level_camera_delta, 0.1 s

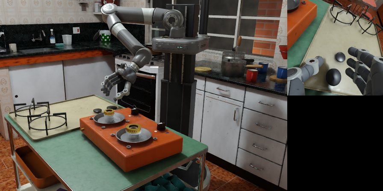R -166 437 1387, -62 66 -42, -73 -27 63, 58, tips 0 -42 176, 30 40 178, 0 40 178, -30 40 178. Base. Camera 545, 0 31 95, 100 -1 0

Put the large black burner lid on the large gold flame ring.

R500510512493513513501t500500500i500500500m500500500r500500500
